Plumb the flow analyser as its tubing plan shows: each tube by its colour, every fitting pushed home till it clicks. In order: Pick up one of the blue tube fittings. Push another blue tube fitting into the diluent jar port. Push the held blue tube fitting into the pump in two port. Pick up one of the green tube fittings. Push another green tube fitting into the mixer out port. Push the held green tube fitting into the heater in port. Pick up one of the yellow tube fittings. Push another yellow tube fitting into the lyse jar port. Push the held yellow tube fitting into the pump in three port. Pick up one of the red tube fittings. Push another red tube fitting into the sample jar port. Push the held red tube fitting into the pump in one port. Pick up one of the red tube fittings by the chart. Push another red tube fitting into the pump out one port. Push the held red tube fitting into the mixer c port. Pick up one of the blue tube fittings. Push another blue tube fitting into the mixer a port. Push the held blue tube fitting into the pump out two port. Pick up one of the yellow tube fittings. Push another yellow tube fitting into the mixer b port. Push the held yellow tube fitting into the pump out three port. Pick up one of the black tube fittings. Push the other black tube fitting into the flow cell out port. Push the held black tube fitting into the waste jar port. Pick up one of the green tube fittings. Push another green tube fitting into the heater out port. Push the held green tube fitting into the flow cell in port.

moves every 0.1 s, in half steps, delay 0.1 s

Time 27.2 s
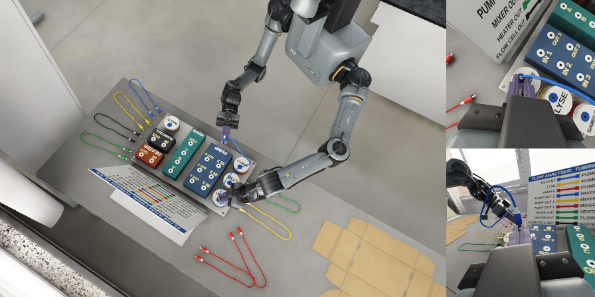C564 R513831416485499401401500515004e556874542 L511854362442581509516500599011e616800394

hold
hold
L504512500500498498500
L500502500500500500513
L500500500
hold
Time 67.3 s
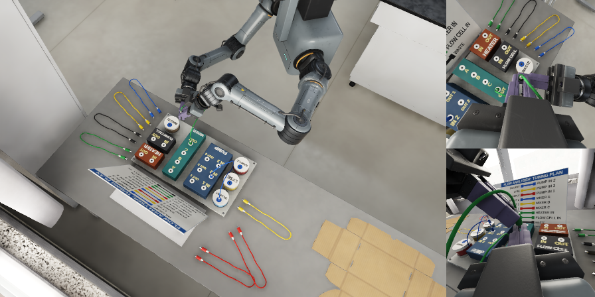C564 R468831444485500401401500515014e526858564 L469825445443582508514500599011e573775405

hold
hold
R500500502 L500498500
R502500510 L498494498
R503500524 L494488494
R506500542 L483490479
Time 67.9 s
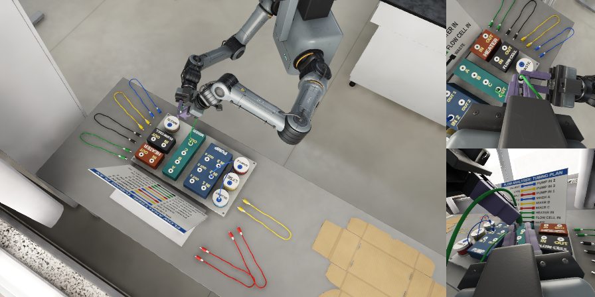C564 R468831446485500401401500515020e527859566 L469823445443582508514500599011e573775405

R506500552 L468496461
R506502544 L454510444e482500509
R503500528 L441520428e476502511
R502498512 L437524418
R500498504500500500500 L437526416
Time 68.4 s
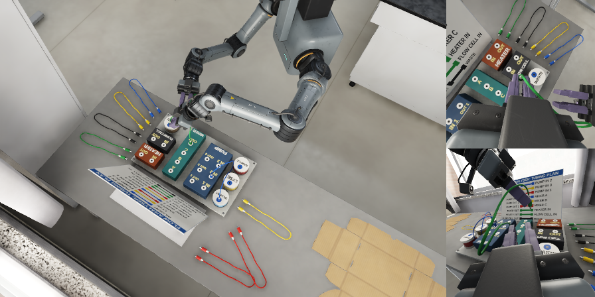C564 R470831456485500401401500515020e528863572 L456826428443582509515499599011e567776408

L437530420
L439534424
L447544434
L456552446
L468560461
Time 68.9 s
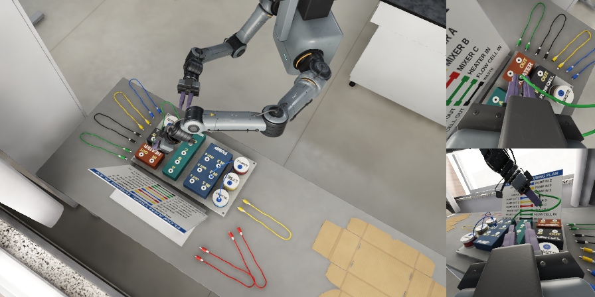C564 R469831456485500401401500515020e528863573 L440837409443582509515499599011e553781416

L481560477
L492548488
L498530496
L500514500
L500504500
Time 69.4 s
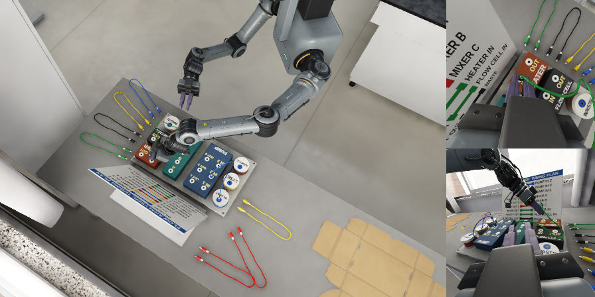C564 R470831456485500401401500515020e528863573 L438848405443582508514500599011e550787417

hold
hold
hold
hold
hold
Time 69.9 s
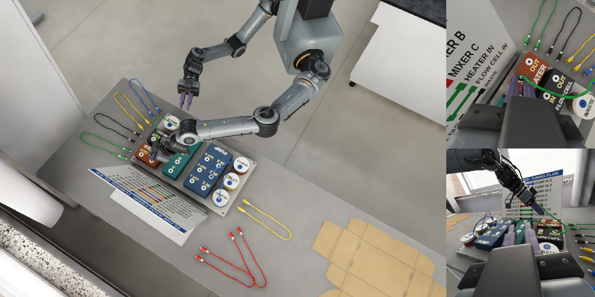C564 R470831456485500401401500515020e528863573 L438848405443582508514500599011e550787417

hold
hold
hold
hold
L500510498500502500500
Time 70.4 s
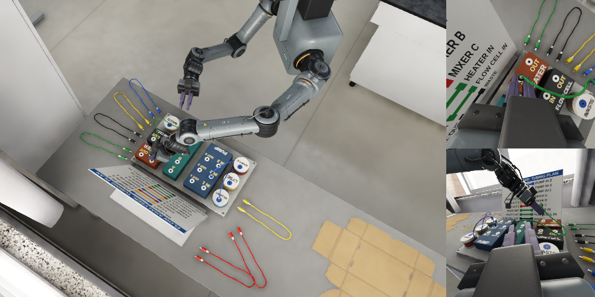C564 R470831456485500401401500515020e528863573 L438848405443582508514500599011e550787417

L498522498
L498526500e498508500
L500526500e500502500
L500522500e500504500
L500516500e500512498
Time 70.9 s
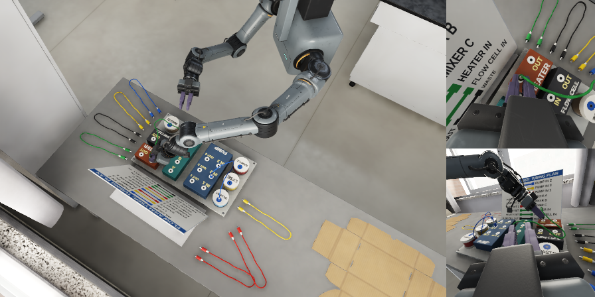C564 R470832456485500401401500515020e528864573 L437854405443582509515500599011e550788418

L502512500e502506498
L506516498e506506494
L508518498
L508522496
L510526496
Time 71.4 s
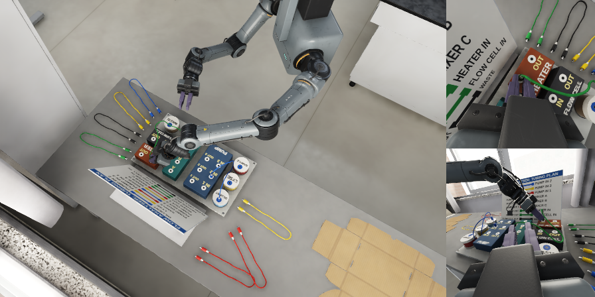C564 R469831456485500401401500515020e529863573 L437855405442581510516499599011e551790416

L510530496
hold
hold
L510520496
hold
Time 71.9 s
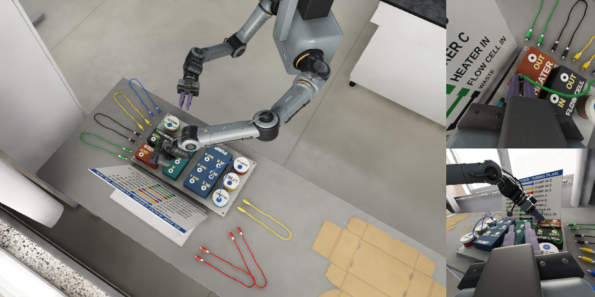C564 R469831456485500401401500515020e529863573 L437857405441580510516499599011e552791416

hold
L504510498500500496500
L500500500500500500513
hold
L500498500
hold
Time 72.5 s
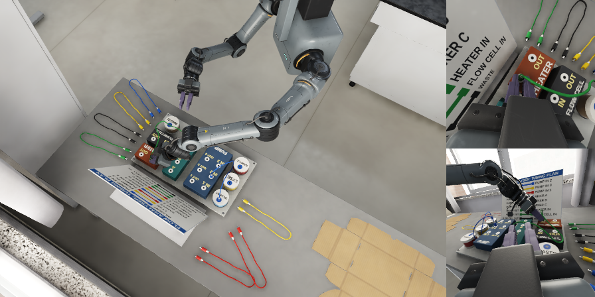C564 R470831456485500401401500515020e528863573 L438857405441580510516499599024e551791416

L500496500
L506490500
L514478497
L522460495
L526442493
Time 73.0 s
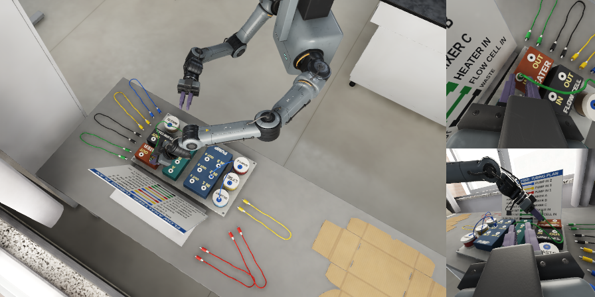C564 R470831456485500401401500515020e528863573 L439853405441580510516500599024e555788413

L522422497500502502500
L516410501500502506500
L510400506502500512500e537464485
L506394512505500520500e543470480
L505390516505500526500e549482476
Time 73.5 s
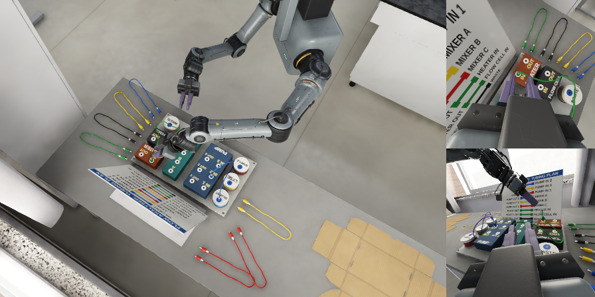C564 R469831456485500401401500515020e528864573 L444829405435576511516500599024e565779408

L505388518505500528500e551490476
L505392518505500528500e547492480
L505402518505500528500
L503426514503500522500
L502452508503500514500
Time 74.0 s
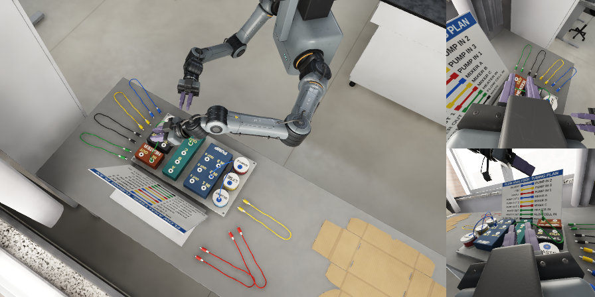C564 R470831456485500401401500515020e528863573 L446800410418556513516500599024e576778403

L502476504
hold
hold
hold
hold
B499501501
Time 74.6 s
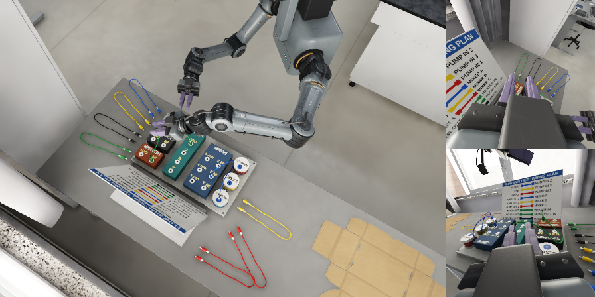C564 R470831456485500401401500515020e528863573 L446795411416552514516500599024e577778403

B496506504
L500500498 B489515511
B481525519
B473534525
B466540530
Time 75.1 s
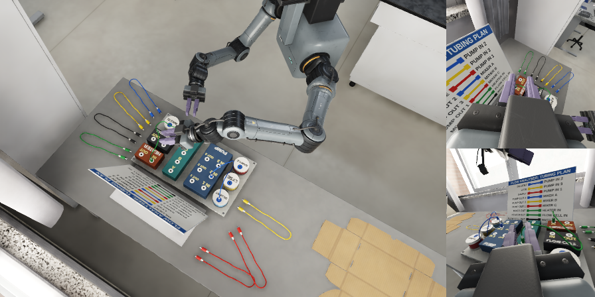C564 R484831442490500400400500510020e537863561 L463795395415552509511500599024e594777394

B461544534
B460546536
B462547536
B465544533
B469539529
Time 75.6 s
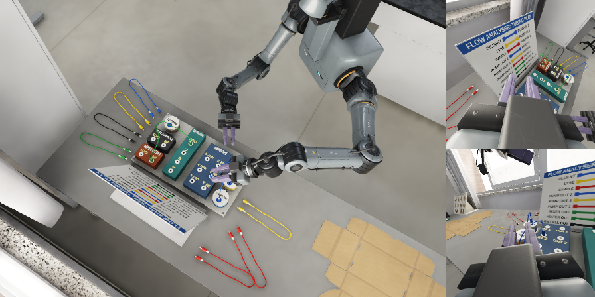C564 R527831409504500400400500496020e563864534 L512795359415553498497500600024e642778377

B475533524
B482524518
B490512511
hold
hold
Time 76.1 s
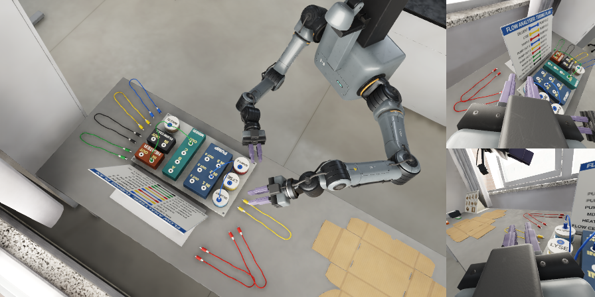C564 R547831396509500400400500491020e575864523 L535796346415553493491500600024e663778371

hold
R502500498
hold
hold
hold
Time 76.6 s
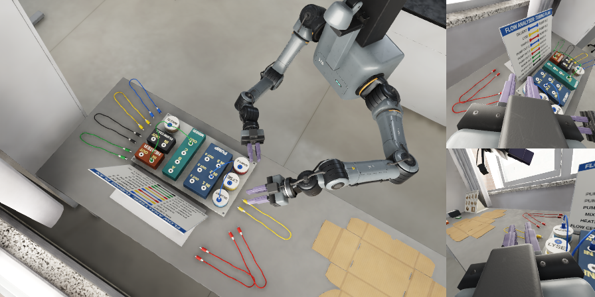C564 R546831396509500400400500491020e574863524 L534795346415553493491500600024e662778371

hold
hold
hold
R504500502500500506500 L504498502492506498497
R506500506498502510500 L506498504484514499500
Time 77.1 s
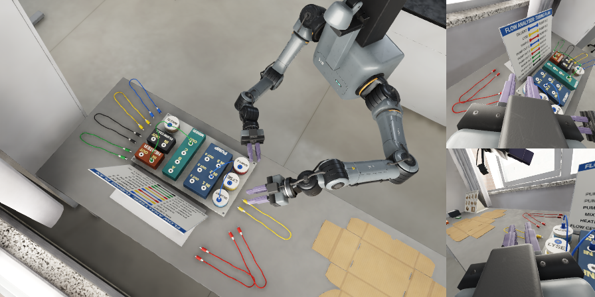C564 R546831397509500400400498491020e574864524 L534795347415553493493502600024e663777371

R508500508499504514500 L510504506474524499500
R514502507499504520500 L516514507464534497500
R516500509499504524500 L518524509454544496500
R519500513499504530500 L518534511450552498500
R521500515499506536500 L519542513448556500500
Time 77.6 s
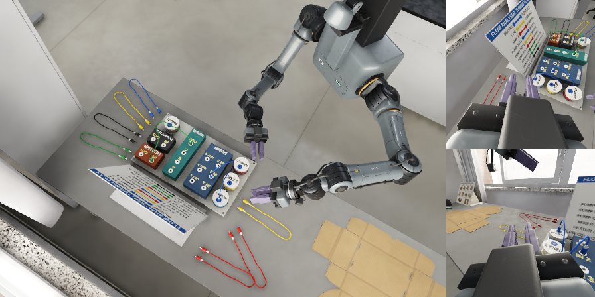C564 R550831399506500400403477495020e575867528 L538800349416554504528537588021e666778371

R525500517499508538500 L521546513448556502500
R525500517498508540500 L521548513448556504500e512500500
R525500515500506542500 L520548511448558506500
R522500511500506544500 L520546511450558510500
R518500507500508544500 L518546511450558512500
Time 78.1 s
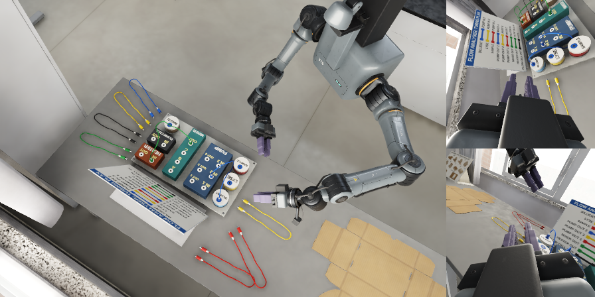C564 R556831404499500400419441501020e576870536 L544813353420556522560572534021e669779370

R514502501502508542500 L520546511451558514500
R512504496504508542500 L520546511453558518500
R508504488502508544500 L518546509455558520500
R503504482502508544500 L514546509455558522500
R497506474504508542500 L510548508453556526500
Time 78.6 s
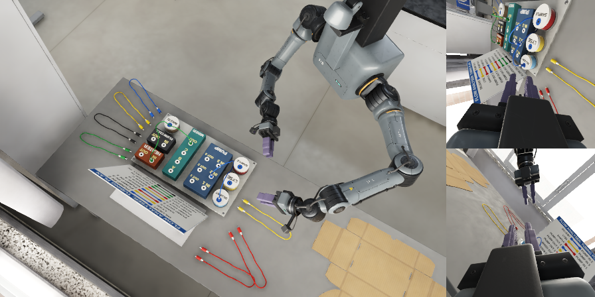C564 R559832402491500400451413505020e574869538 L549826356428557539546582466021e668781370

R493508468506508542500 L508550506451552528500
R493508466506506540500 L506552502451550530500
R493508464505506538500 L504552502449548532500e490514498
R493508464505506532500 L504550502447546534500e498520496
R493508466503506526500 L504552502447544534500e500522496
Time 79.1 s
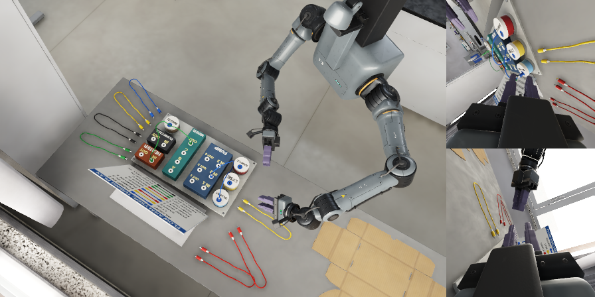C564 R557834392484501401486401502020e569864532 L550840357431557545496558419021e665784370

R495506472503504520500 L504554502447544534500e498526496
R495506476503502516500 L506556502447542534500e498524498
R495504478502502512500 L504556502453538532500e498520498
R495504482 L504554502461532526500e496524498
R500502490500500502500 L504544500471524517500e498520496
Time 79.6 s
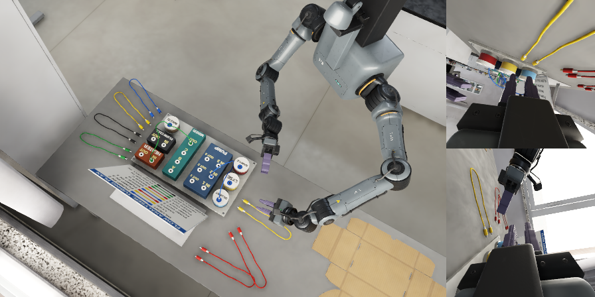C564 R555836385482500402499400500020e568861526 L551856357431557544452510413021e664791369

R500500498500500502500 L504532500482516511500
L500516502492508506500
L500504500
hold
hold
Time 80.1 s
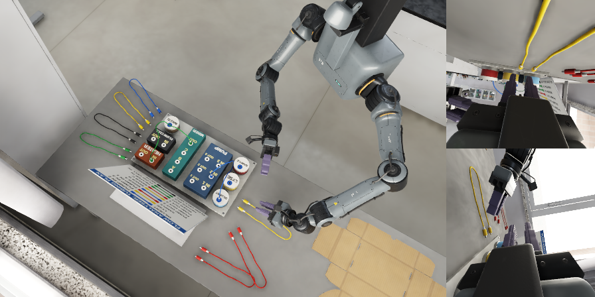C564 R555836385482500402500400500020e568861526 L552860357431557545445500416021e664792369

L490504506
L478508513
L467514521
L457520528
L457522528
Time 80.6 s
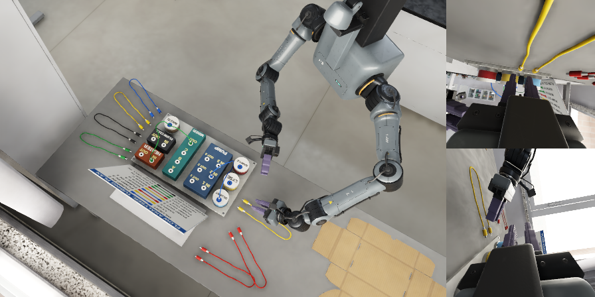C564 R555836385482500402500400500020e568861526 L545863361432557545445500416021e658794370

L465524521
L481524515
L490520508
L496514502
L498506500
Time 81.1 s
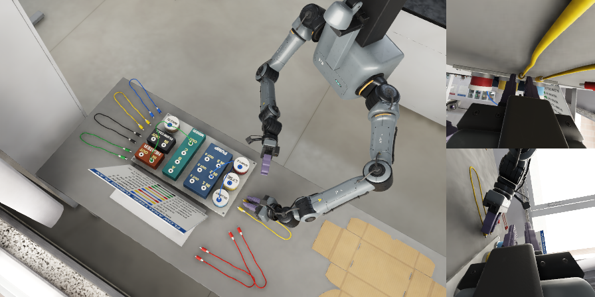C564 R555836385482500402500400500020e568861526 L540869365431557545445500416021e653798371

R500500500
L500502500
L500502500500500500479
hold
hold
hold
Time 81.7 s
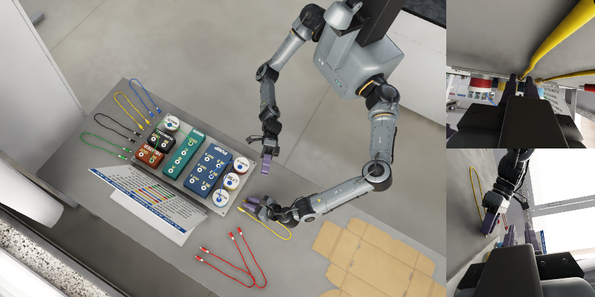C564 R555836385482500402500400500020e568861526 L539869365431557545445500416021e652798371

hold
hold
L500492500500498500500
L500480500
L504462502500496498500
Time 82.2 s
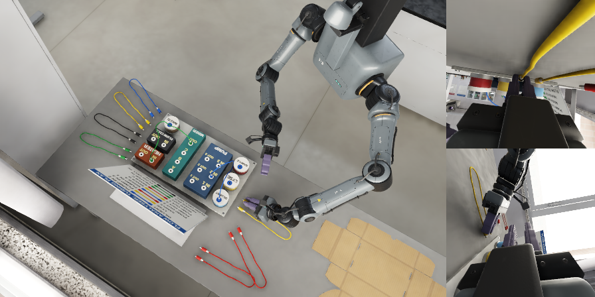C564 R555836385482500402500400500020e568861526 L539868365431557544446500416011e653797370

L512442506500490498500
L524432511498484500500
L539432519498480500500
L549434524500476498500
L551436528502474498500
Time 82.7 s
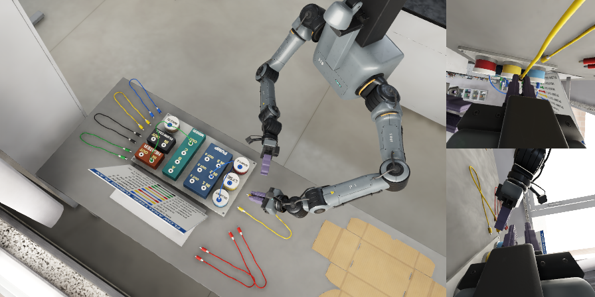C564 R555836385482500402500400500020e568861526 L546851368426558533459499409011e672789369

L549438528502476500500
L549442526500476502500
L541452520500480502500
L529466515500486500500
L514480509
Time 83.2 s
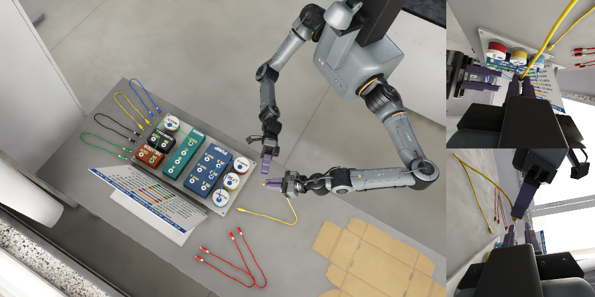C564 R555836385482500402500400500020e568861526 L559836375420557517480500402011e691790371

L504492504500498500500
hold
hold
L500500500
R500500496
R498500488
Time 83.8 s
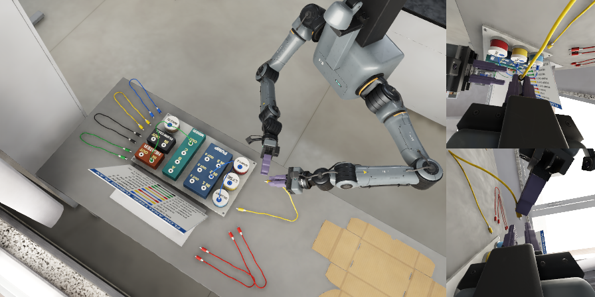C564 R555836385482500402500400500020e568861526 L560835376420558515482500402011e691790371

R495500478
R493500470
R493500470
R495500472
R495502480
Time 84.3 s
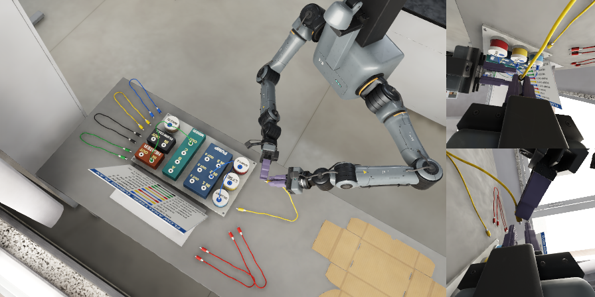C564 R554836378482500402500400500020e568857520 L560834376420558515482500402011e691790371

R497500486
R498500492
hold
hold
R500500500500500500480
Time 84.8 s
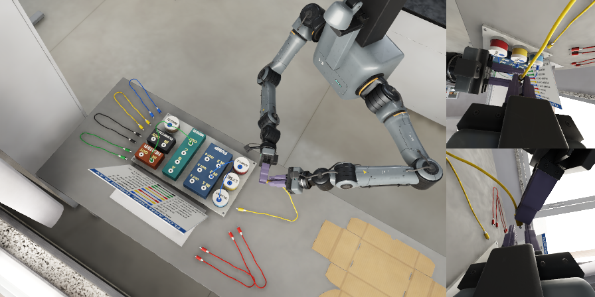C564 R553836375482500402500400500020e569856518 L560834376420558515482500402011e691790371

hold
hold
hold
hold
hold
hold
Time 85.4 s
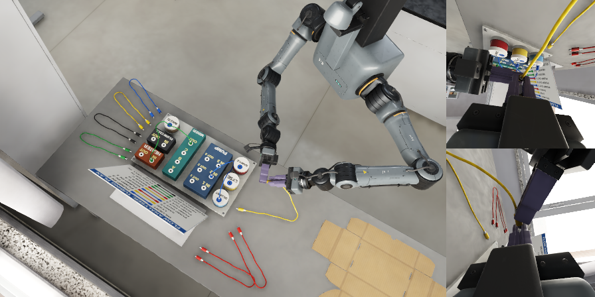C564 R553836375482500402500400500004e569856518 L560835376420558515482500402011e691790371

hold
hold
hold
L500500500500500500510
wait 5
L506496498
L514490497
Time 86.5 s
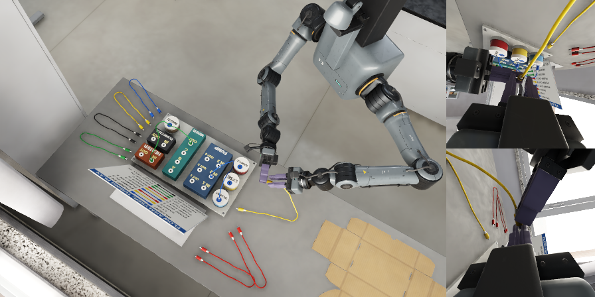C564 R553836375482500402500400500004e569856518 L560834376420558515482500402021e692790371

L518486491
L519484481
L505492464
L480508447e476486495
L460524440e452478492
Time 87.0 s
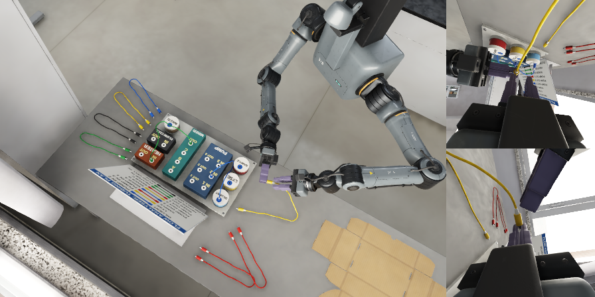C564 R553836375482500402500400500004e569856518 L563832370420558515482500402021e692790371

L452534438500502500500
L456550448
L465568463
L473580475
L479584483
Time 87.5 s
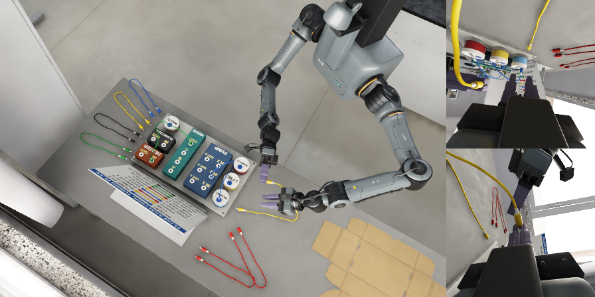C564 R553836375482500402500400500004e569856518 L552846356420558516481500402021e677790369

L484572489500500502500
L490552494
L494530496500500500500
hold
hold
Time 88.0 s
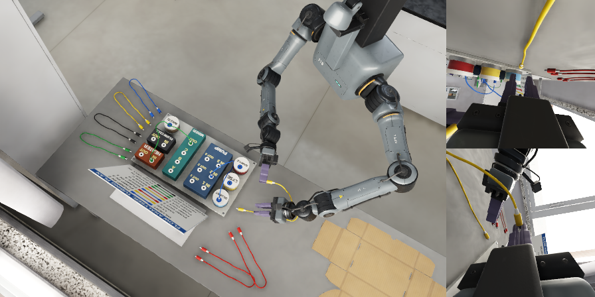C564 R553836375482500402500400500004e569856518 L548860353420558517480500402021e672794368

hold
L490504502
L476508505
L460514510
L450518510
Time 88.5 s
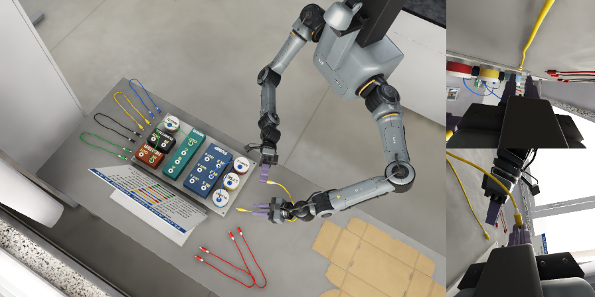C564 R553836375482500402500400500004e569856518 L545861354420557516480500402021e667794369

L452522510
L462524509
L476522505
L488520502
L494514502
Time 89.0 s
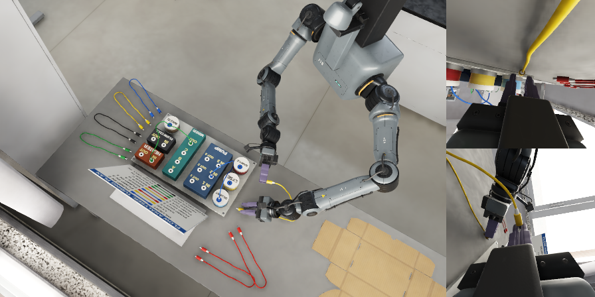C564 R553836375482500402500400500004e569856518 L534867356420558516480500402021e657798370

L498506500
L500502498
hold
hold
L500502500500500500479
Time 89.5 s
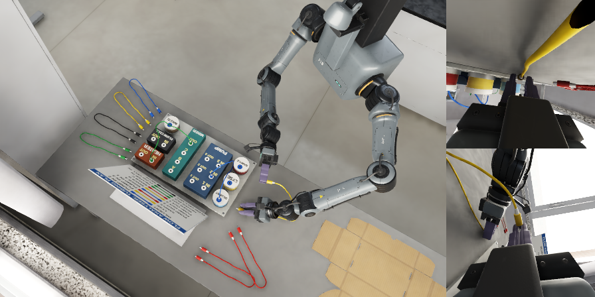C564 R553836375482500402500400500004e569856518 L534869356420557516480500402021e656798370

hold
hold
hold
hold
hold
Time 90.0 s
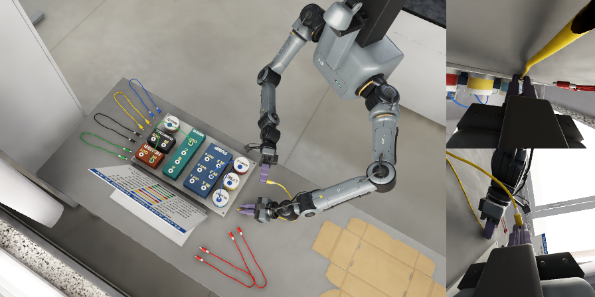C564 R553836375482500402500400500004e569856518 L534869356420557516480500402011e656798370

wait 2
R498494506500500494500 L500484500502496500500
R495490514498500490500 L500468500506494498500e506480500
R493486520497500486500 L500450500516488493500e506468500
R491482526497498482500 L498436502528478491500e510470500
R489480532495498476500 L498426504540468486500
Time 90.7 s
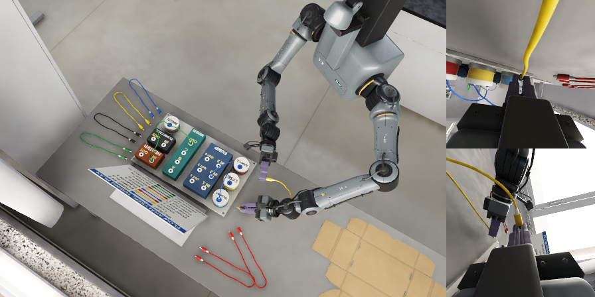C564 R552833379482500402491400501004e569858521 L534861356420558515488510401011e658793370

R488474541495500472500 L498424506547462482500
R486468547495500468500 L498424506551458482500
R482464551493500464500 L496430506555454482500
R482462555492500460500 L496432508555450480500
R482462557492498458500e515518517 L496432508555450480500
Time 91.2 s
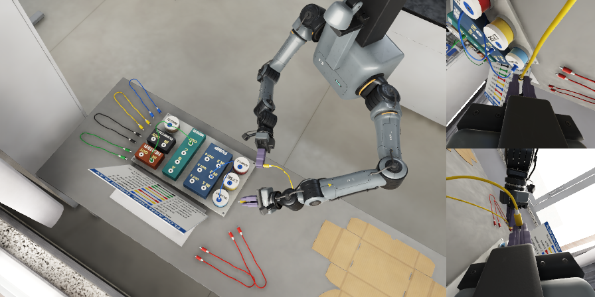C564 R548825391482500402462408507004e570863527 L533840358424564514530553421011e659786370

R480466555492498460500e515516513 L496432508553450482500
R476470551492500460500 L496432508553450482500
R472478545492500460500 L496432506553448480500
R470486541494498460500 L494434510551446482500
R463494535494498458500 L493448518549446482500
